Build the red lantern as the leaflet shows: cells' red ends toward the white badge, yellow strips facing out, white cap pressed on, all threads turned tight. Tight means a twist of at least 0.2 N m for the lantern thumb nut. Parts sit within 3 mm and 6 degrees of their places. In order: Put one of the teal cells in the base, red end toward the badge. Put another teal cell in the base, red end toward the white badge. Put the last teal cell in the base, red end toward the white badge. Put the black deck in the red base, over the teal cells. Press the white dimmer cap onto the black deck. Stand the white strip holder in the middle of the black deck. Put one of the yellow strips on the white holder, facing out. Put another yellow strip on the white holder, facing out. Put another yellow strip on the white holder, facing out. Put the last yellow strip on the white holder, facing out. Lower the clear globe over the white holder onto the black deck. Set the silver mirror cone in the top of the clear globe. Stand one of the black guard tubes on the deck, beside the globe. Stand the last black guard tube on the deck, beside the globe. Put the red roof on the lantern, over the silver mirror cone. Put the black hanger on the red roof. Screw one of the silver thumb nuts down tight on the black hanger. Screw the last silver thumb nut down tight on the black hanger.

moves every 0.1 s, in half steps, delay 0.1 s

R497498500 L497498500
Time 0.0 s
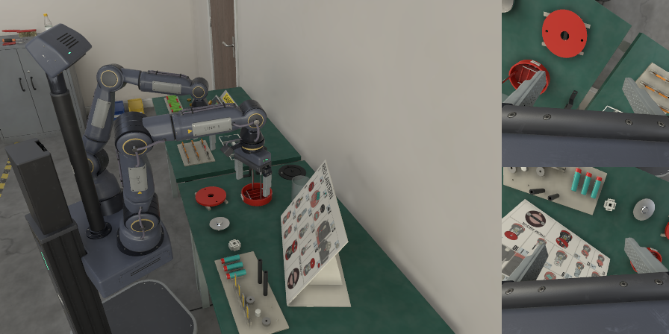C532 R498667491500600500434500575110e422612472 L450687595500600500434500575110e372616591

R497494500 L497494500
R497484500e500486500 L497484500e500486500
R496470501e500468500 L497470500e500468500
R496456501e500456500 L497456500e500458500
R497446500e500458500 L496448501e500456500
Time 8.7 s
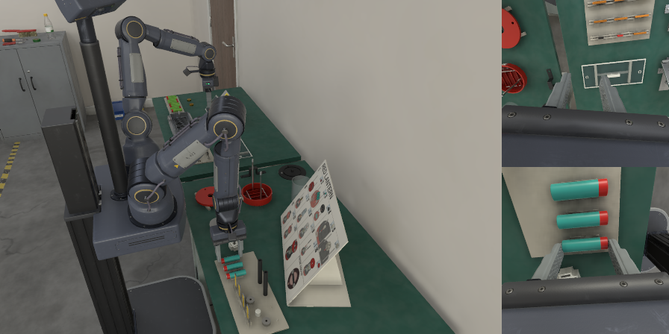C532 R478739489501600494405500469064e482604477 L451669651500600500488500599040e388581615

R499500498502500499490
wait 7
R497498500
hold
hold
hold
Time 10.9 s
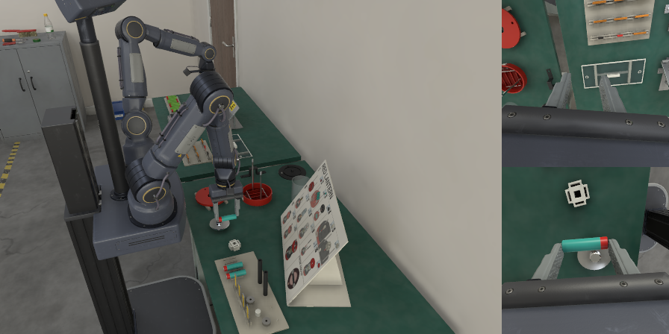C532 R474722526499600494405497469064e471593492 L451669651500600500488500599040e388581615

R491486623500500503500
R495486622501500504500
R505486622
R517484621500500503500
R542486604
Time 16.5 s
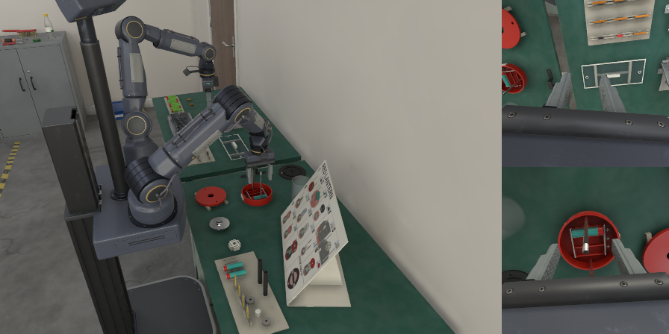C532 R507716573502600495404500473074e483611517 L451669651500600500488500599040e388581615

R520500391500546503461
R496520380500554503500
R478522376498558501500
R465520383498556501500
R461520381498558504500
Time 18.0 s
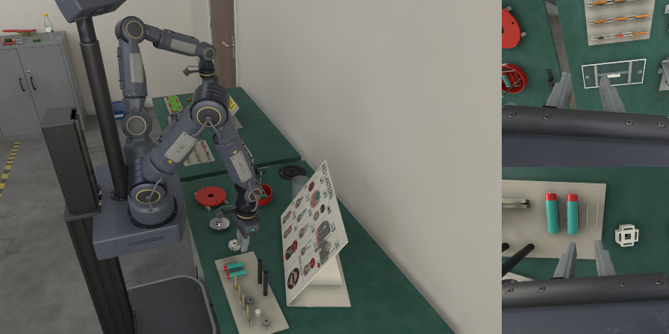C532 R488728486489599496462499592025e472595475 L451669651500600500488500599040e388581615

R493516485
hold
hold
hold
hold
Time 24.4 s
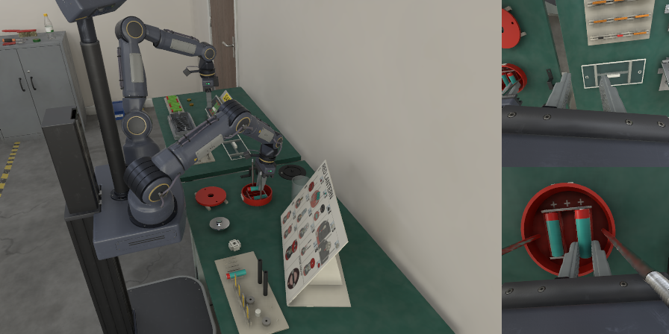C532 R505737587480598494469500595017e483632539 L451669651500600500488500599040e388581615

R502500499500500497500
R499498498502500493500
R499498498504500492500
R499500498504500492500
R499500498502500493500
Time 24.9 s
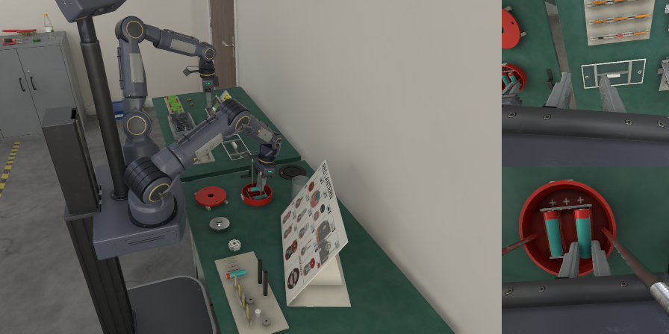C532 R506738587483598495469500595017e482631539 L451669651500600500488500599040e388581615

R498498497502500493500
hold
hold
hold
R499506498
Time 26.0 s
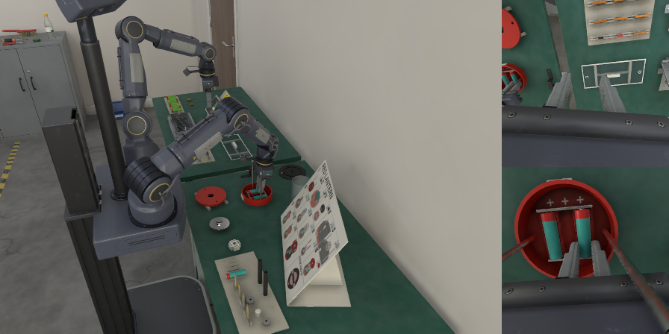C532 R505740587487599496469500595017e481630540 L451669651500600500488500599040e388581615

R499498498500500500508
hold
hold
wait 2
R499482498
R499454498
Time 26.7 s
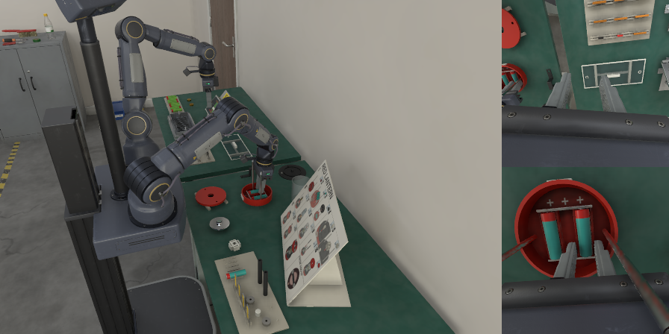C532 R505740587487599496469500595025e481629539 L451669651500600500488500599040e388581615

R504422495
R510394490500498500500
R527386479502494499540
R548394463502490499540
R569428442503486500540
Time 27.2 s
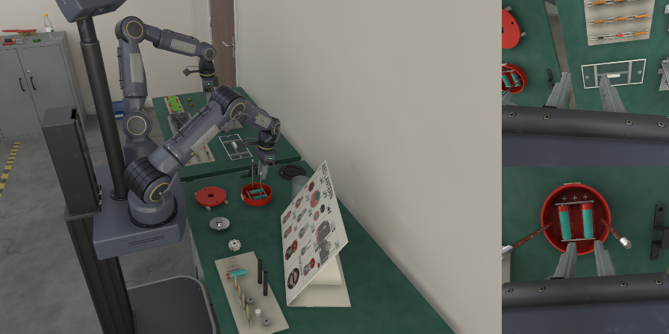C532 R509719586488599497467499594025e478617533 L451669651500600500488500599040e388581615

R586464424503480500540
R574496403504470499528
R540512388506462498500
R507518374506456498500
R478518376508454497500
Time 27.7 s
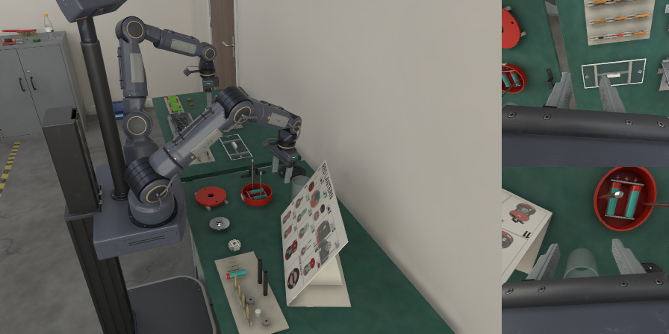C532 R526711564489599498446496584074e485613517 L452669651500600500488500599040e388581615

R460518379508452497500
R449518381505452496500
R442518385505454496500
R438518386506454498500
R436518388506454498500
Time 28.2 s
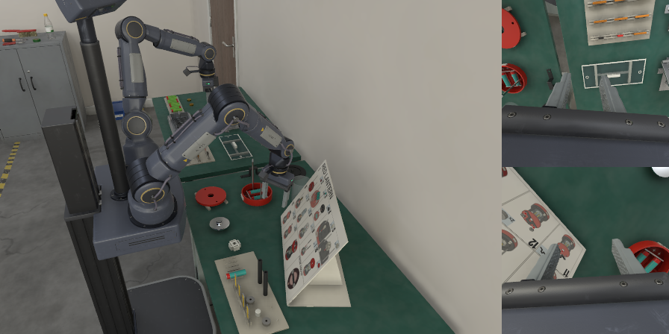C532 R516716532493600500415494553074e481602492 L451669651500600500488500599040e388581615

R438518386505454496500
R438518386505454496500
R437518385505454496500
R437520385504454495500
R437520389502454496500
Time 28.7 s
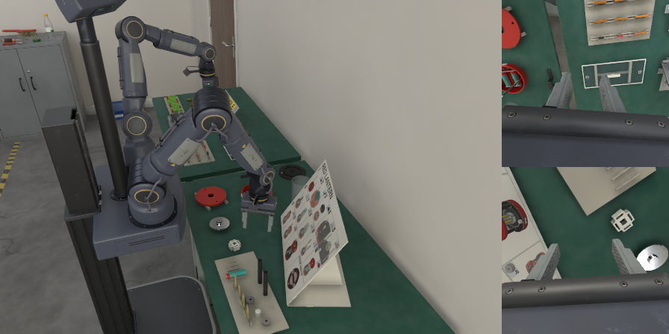C532 R500721501495600503401495512074e472596471 L451669651500600500488500599040e388581615

R440524392502456496500
R445528399502458496500
R453530420502466496500
R470530448502478499500
R485522474500488500500
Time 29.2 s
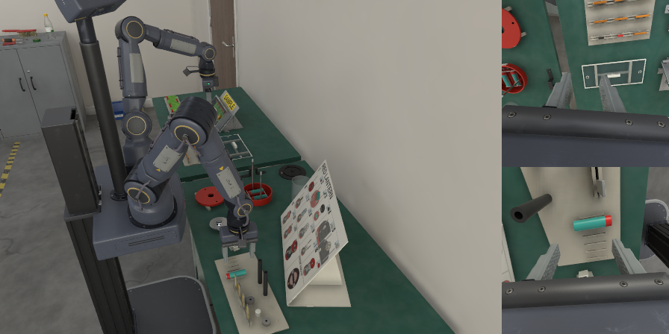C532 R486728475498600505403500474074e463596456 L451669651500600500488500599040e388581615

R494510489
hold
hold
hold
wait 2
R498500501
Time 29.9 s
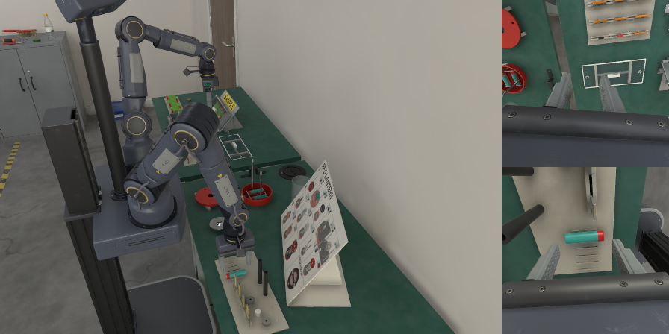C532 R484731471498600505405500469074e465598454 L451669651500600500488500599040e388581615

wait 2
R498498501
hold
R497502500
R497520500
R498536501
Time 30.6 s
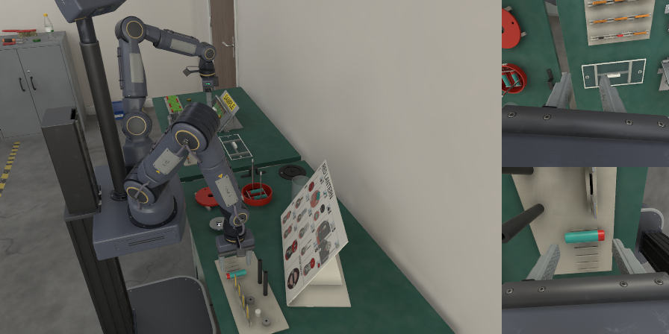C532 R484732471498600505405500469074e465599454 L451669651500600500488500599040e388581615

R500534503500500497500
R498524501
R497512500
hold
hold
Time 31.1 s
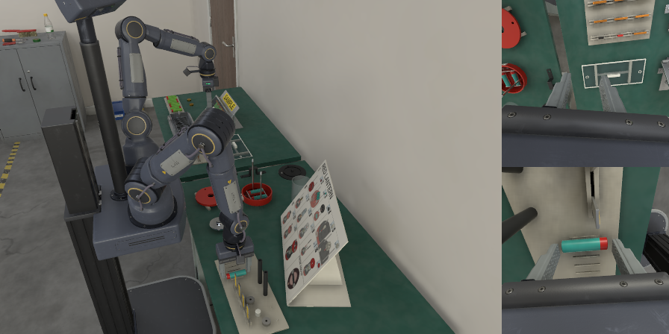C532 R484739472499600505405501469074e473604457 L451669651500600500488500599040e388581615

R500498500500500500460
R497498500500500500460
R497500500500500500460
hold
R500498500500500500460
R500498500500500500490
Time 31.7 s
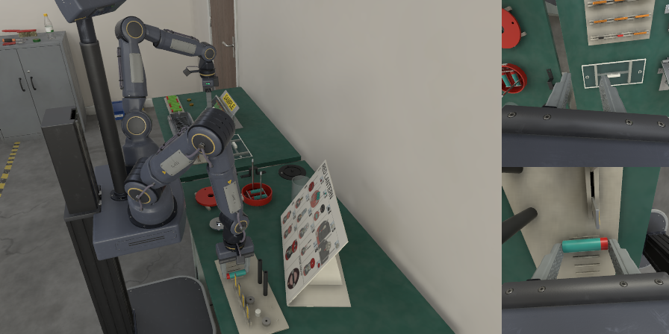C532 R484739472499600505405500469064e473604457 L451669651500600500488500599040e388581615

R497500500500500500490
R497500500500500500490
hold
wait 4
R495478514
R494458535
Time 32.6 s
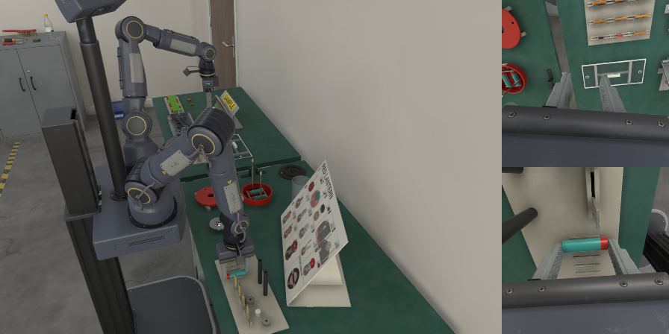C532 R484739472499600505405500469064e474604457 L451669651500600500488500599040e388581615

R490456569498500501500
R484464601500500503500e502472562
R482470617500500503500e509480574
R480476621500500503500
R479478624
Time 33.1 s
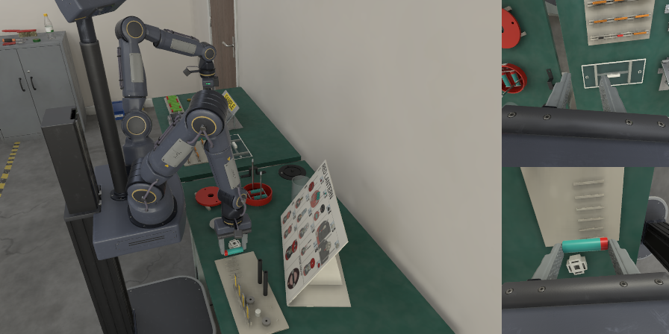C532 R481729492498600504405499469064e471596470 L451669651499600500488500599040e388581616

R481480626500500503500
R479482624
R481482626502500503500
R481480623502500503500
R483480622500500503500
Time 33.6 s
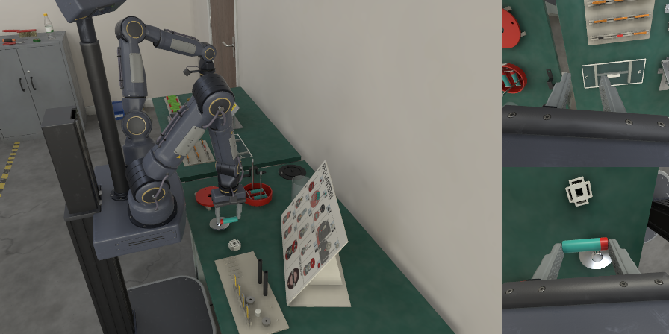C532 R476724525495600503405497469064e473594492 L451669651500600500488500599040e388581615

R486480627500500503500
R494482623
R505480622501500502500
R520480618500500503500
R547480607
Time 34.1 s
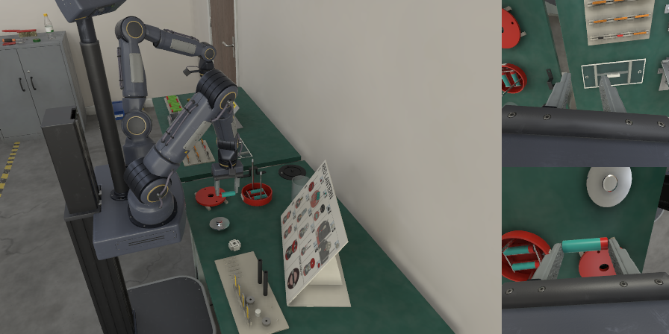C532 R473719558493600503405494469064e474598510 L451669651500600500488500599040e388581615

R575486584501500502500
R597500554
R610520532501500502500
R591552516
R563576510
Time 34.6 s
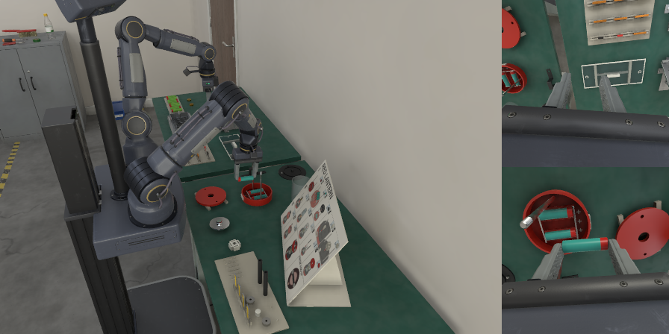C532 R494718579490600502405491469064e482611519 L451669651500600500488500599040e388581615

R532572503
R512552499
R502526496
hold
hold
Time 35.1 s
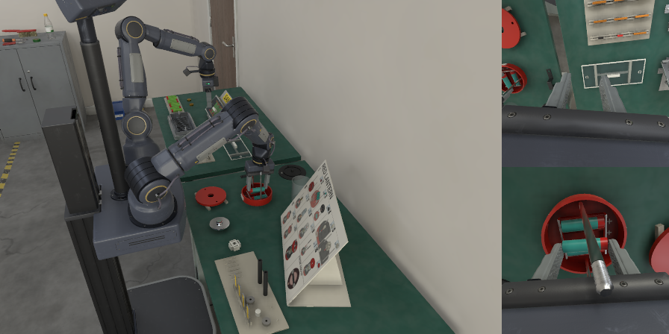C532 R503734581491600502405492469064e488624524 L451669651500600500488500599040e388581615

R499498498
hold
R496504498
R496508498
R498510497
R499508498500502500500
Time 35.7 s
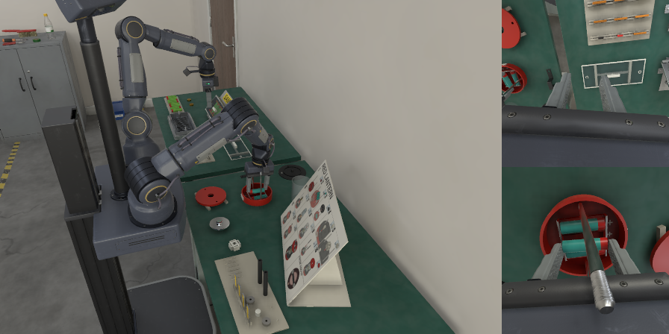C532 R502735581491600502405492469064e488624524 L451669651500600500488500599040e388581615

R502504499
hold
R502500499502500496500
R499500498502500493500
R499500498502500493500
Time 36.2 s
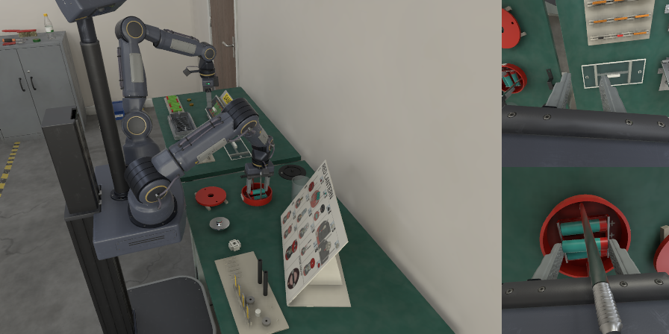C532 R503736581492600503405494470064e488625525 L451669651500600500488500599040e388581615

R498500497502500493500
R498502497504500492500
R498500497502498493500
hold
R499498498
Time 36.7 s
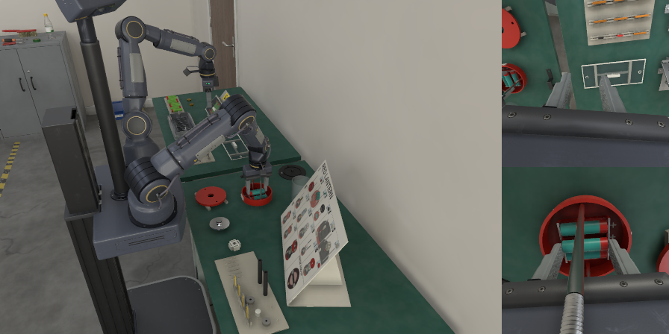C532 R503737581498600505405500469064e487622526 L451669651500600500488500599040e388581615

hold
hold
R499508498
R498514497
R498512497
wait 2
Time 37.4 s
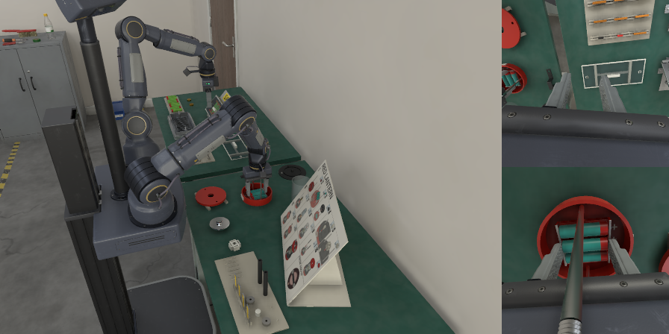C532 R502739581498600505405500469064e487623526 L451669651500600500488500599040e388581615

hold
hold
hold
R500498497
hold
hold
hold
R498498497502502499510
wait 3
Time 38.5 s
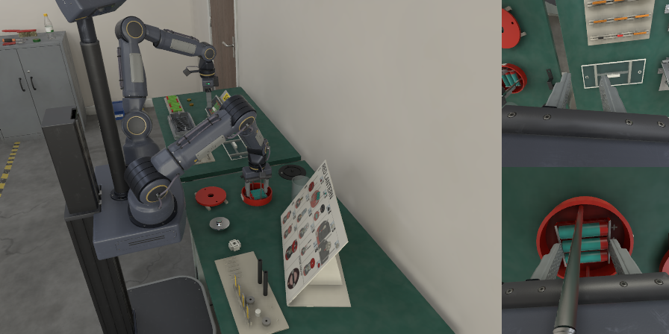C532 R502739581499600505405500470073e487623526 L451669651500600500488500599040e388581615

hold
hold
R499482498 L512508493502498496479
R499452496 L537524486502498493500
R499418488500504500500 L568542480504496489500
R500392474498510501500 L595558472505494484500
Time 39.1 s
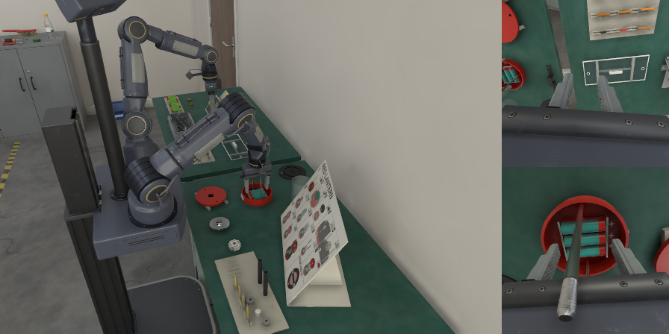C532 R502732580499600505405501470074e486620525 L457673650503600501487500599028e390581616

R502382453498518501466 L608568467504492482500
R500386432498526501500 L611570467505492481500
R500400412498534501500 L614570468505492481500
R500414394497542502500 L614570468505494481500
R501428383497548502500 L615570469505494481500
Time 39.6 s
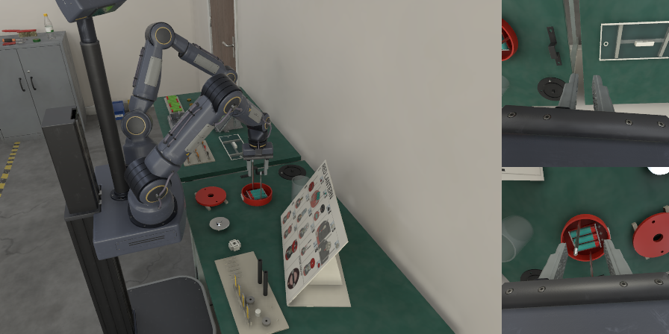C532 R503702561500600504400500497040e474596502 L489693642519598506480498598019e419588618

R502436375497550502500 L617572468506492478500
R501444370497552502500 L616572467506492478500
R501448370497552502500 L614570468504494479500
R501448370497552502500 L614570471504494479500
R501448373497552502500 L612572472504492479500
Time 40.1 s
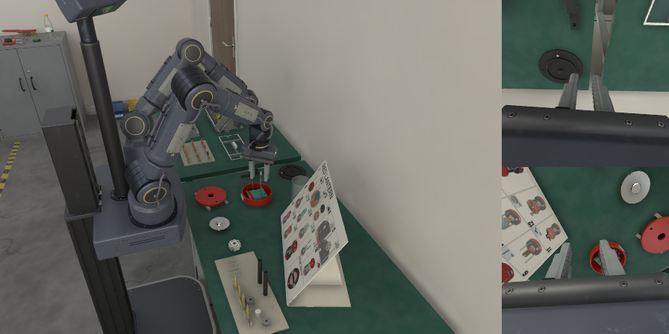C532 R504688531500600503408499538040e461586484 L517711635534593511474498596019e440600615

R501448373497552502500 L608572470503494480500
R502448372496552501500 L600574473503494480500
R502450375497552500500 L580566479502496483500
R500450379497550500500 L550552487501498489500
R499458397497540500500 L524530495
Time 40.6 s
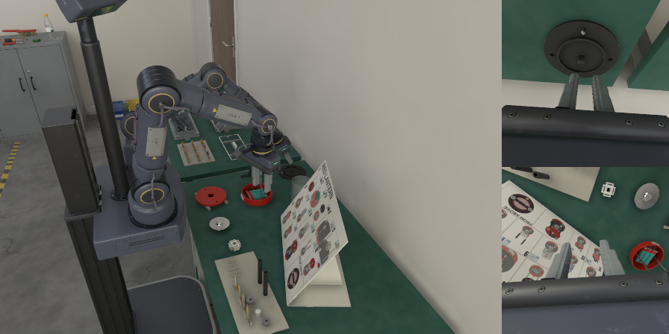C532 R505675498500600502435499576040e442582468 L542730628546587516469500595019e461621606

R500468427497530500500 L510514500
R500482460498518501500
L498498501
R498498497
hold
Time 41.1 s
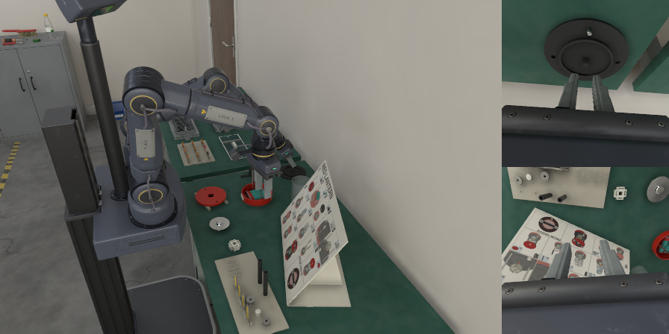C532 R506669484500600501451500587040e435581465 L544733628547587516469500595019e463626606

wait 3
R497500502 L498498501
hold
L498498501
R498498501
hold
L497502500
L496520498
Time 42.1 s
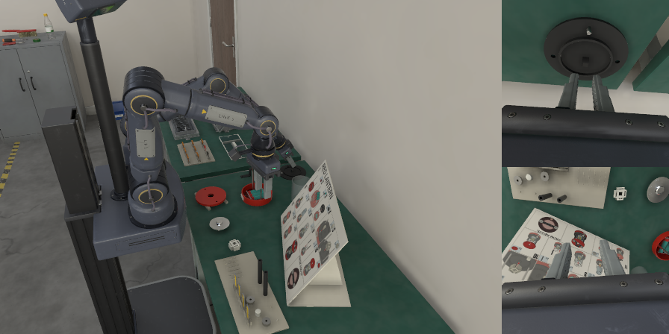C532 R506669485500600500451500587040e435581465 L544733628548587516469500595019e463626606

L496538498
L497538500
L497526500
L497514500
hold
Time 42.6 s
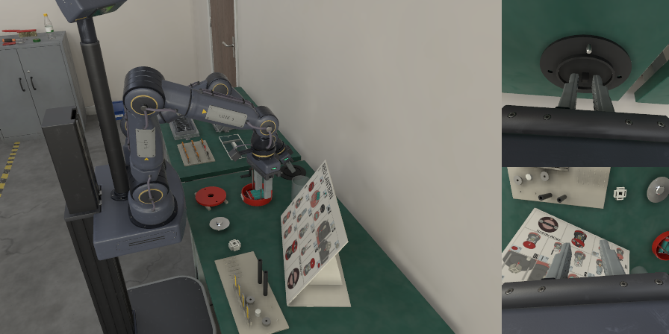C532 R506669485500600500451500587040e435581465 L544741628547587516469500595019e466631605

hold
L497498500499500498481
hold
hold
hold
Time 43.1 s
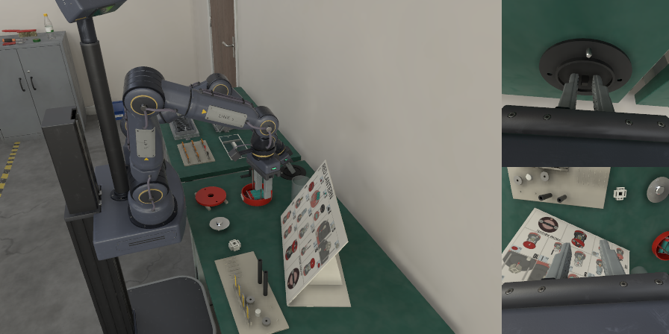C532 R506669485500600500451500587040e435581465 L544742628548586516468500595019e466632606

hold
hold
hold
hold
L495466496
L490432487
